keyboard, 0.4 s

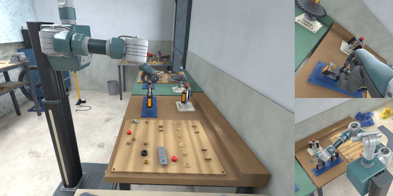R 20 326 1021, 0 100 0, 99 0 -14, 13, tips 17 28 107, 18 66 108, 7 45 63, -10 43 56, -22 42 51. Base. Camera 440, 0 38 92, 100 -1 0

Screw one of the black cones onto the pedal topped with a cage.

> d1 q46 z3 thumb 0 -1 -1 middle 0 -1 4 ring 0 -1 2 little 0 -1 1
